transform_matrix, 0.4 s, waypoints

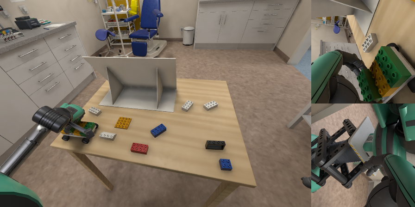R 270 -160 240, 5 47 -88, -99 11 0, 76, tips 15 1 124, 24 92 125, 6 92 125, -10 40 66, -21 39 60. L 381 512 70, -9 59 -80, -99 -16 -1, 58, tips 16 -9 124, 24 -82 125, 6 -82 126, -10 -43 56, -22 -42 51. Base. Head 20 32. Camera 174 31 490, 68 29 -68, 34 -94 -7
right matrix: -0.094 -0.994 0.054 0.270 -0.874 0.108 0.474 -0.160 -0.477 -0.002 -0.879 0.240; gripper: 0.076; thumb: 0.015 0.001 0.124; index: 0.024 0.092 0.125; middle: 0.006 0.092 0.125; ring: -0.010 0.040 0.066; little: -0.021 0.039 0.060
left matrix: 0.130 -0.987 -0.091 0.381 -0.792 -0.159 0.590 0.512 -0.597 -0.005 -0.802 0.070; gripper: 0.058; thumb: 0.016 -0.009 0.124; index: 0.024 -0.082 0.125; middle: 0.006 -0.082 0.126; ring: -0.010 -0.043 0.056; little: -0.022 -0.042 0.051
base: 0.000 0.000 0.000
head: 0.349 0.550

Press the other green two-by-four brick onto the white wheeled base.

right matrix: -0.094 -0.994 0.053 0.270 -0.874 0.108 0.474 -0.160 -0.477 -0.002 -0.879 0.240; little: -0.021 0.040 0.059
left matrix: 0.139 -0.987 -0.077 0.382 -0.845 -0.159 0.510 0.511 -0.516 -0.006 -0.856 0.067; gripper: 0.043; thumb: 0.017 -0.040 0.119; index: 0.023 -0.066 0.124; middle: 0.006 -0.067 0.122; little: -0.021 -0.041 0.051
head: 0.347 0.552
